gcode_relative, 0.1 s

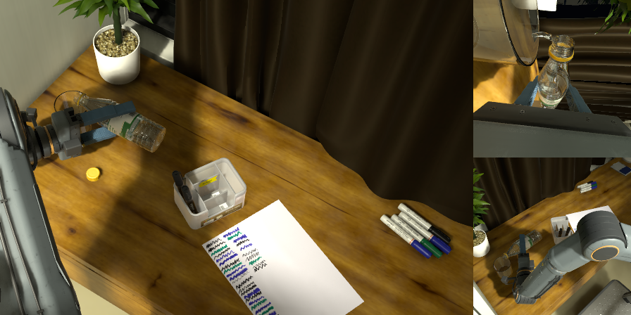R 648 324 111, 84 -54 -7, 1 -12 99, 61. Camera -92 -305 1362, 51 24 -82, 51 -86 6

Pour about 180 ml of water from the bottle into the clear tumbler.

G91 G1 X0.1 Y0.0 Z1.7 A-1.0 B0.0 C0.0 S45.4
